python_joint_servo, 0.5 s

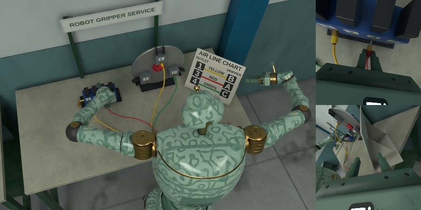R joints 78 67 -88 65 -41 83 -92, 541 -379 179, 30 88 -36, 73 -45 -50, 50. L joints 76 76 -89 105 83 -69 69, 487 437 62, 34 7 -94, 22 -98 1, 14. Torso joints 325. Base. Camera -507 252 1647, 52 -6 -85, -7 -100 3
right.servo_j([1.369, 1.178, -1.528, 1.126, -0.716, 1.449, -1.605])
right.gripper.move(0.050)
left.servo_j([1.333, 1.322, -1.548, 1.828, 1.448, -1.198, 1.198])
left.gripper.move(0.014)
torso.move(0.325)
base.move(0.000, 0.000, 0.000)

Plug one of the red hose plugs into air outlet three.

right.servo_j([1.369, 1.173, -1.528, 1.120, -0.718, 1.451, -1.604])
left.servo_j([1.339, 1.275, -1.536, 1.748, 1.475, -1.199, 1.154])
left.gripper.move(0.000)
base.move(0.000, 0.000, 0.001)
